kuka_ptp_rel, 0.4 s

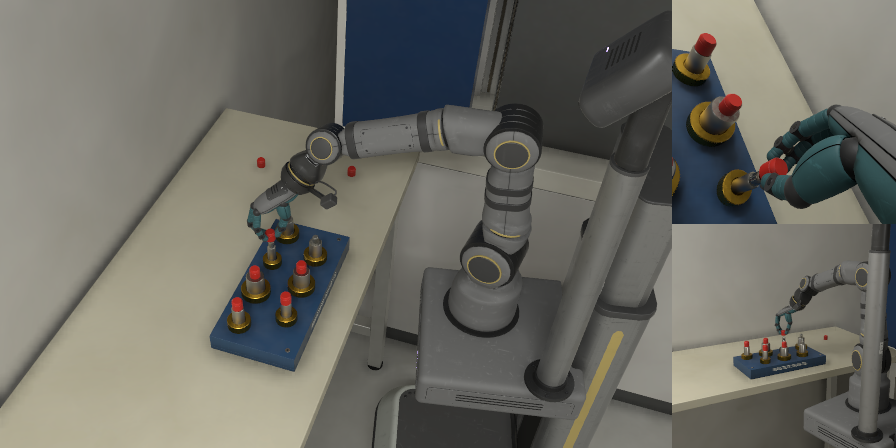R joints 22 -5 16 115 25 38 -38, 473 13 119, 1 0 -100, 96 29 0, 10, tips 13 28 104, 21 51 105, 4 51 105. Torso joints 416. Base. Camera 254 1010 1118, 7 -72 -69, -99 -12 2

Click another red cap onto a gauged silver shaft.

PTP_REL {A1 -0.17, A2 0.28, A3 -0.14, A4 1.32, A5 0.76, A6 -1.46, A7 -1.03}
GRIP(0.0)
SET_index({index_x -0.5, index_y -0.9, index_z -0.4})
